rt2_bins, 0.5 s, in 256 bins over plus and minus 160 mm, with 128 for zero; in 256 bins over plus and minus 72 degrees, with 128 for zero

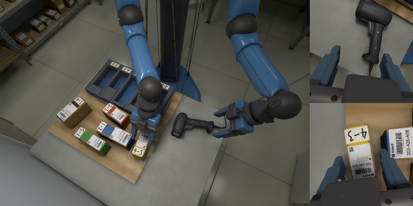R 657 -43 922, 49 -11 -87, -22 -98 0, 60. L 589 226 986, -2 -50 -87, -100 4 0, 70. Base. Camera 849 59 1604, -45 -10 -89, -15 99 -4

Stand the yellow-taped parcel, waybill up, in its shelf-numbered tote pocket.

0 135 127 115 128 128 128 150 128 128 128 128 128 128 65 128 128 128
